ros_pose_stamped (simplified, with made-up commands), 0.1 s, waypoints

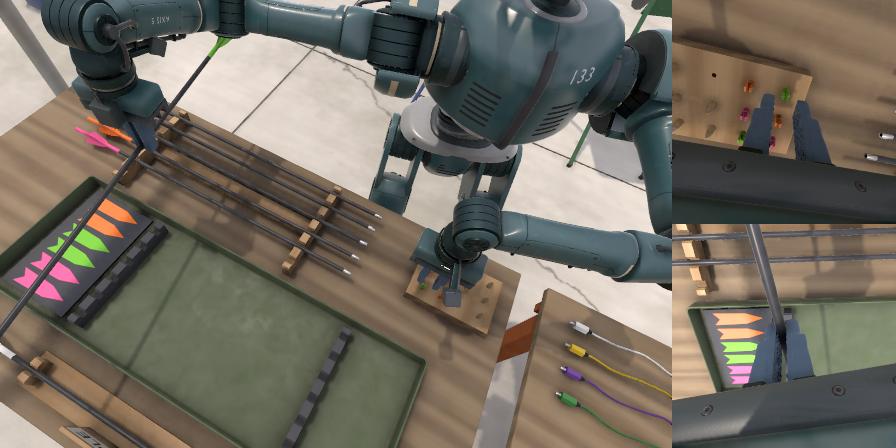R 291 -606 1019, 0 1 -100, 12 99 1, 7. L 373 -72 877, 1 0 -100, -30 -95 0, 20. Base. Camera 664 -260 1517, -50 -1 -87, -17 98 9
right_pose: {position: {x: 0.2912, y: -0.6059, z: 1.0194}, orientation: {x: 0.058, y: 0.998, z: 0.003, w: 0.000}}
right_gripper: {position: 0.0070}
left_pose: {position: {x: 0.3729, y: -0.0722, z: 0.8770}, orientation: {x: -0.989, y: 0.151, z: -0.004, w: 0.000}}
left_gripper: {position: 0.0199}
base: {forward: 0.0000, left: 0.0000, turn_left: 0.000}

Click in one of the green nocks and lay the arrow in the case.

right_pose: {position: {x: 0.2915, y: -0.6055, z: 1.0202}, orientation: {x: 0.340, y: 0.940, z: 0.003, w: 0.001}}
right_gripper: {position: 0.0000}
left_pose: {position: {x: 0.3726, y: -0.0730, z: 0.8770}, orientation: {x: -0.989, y: 0.150, z: -0.002, w: -0.010}}
base: {forward: -0.0004, left: -0.0005, turn_left: 0.001}
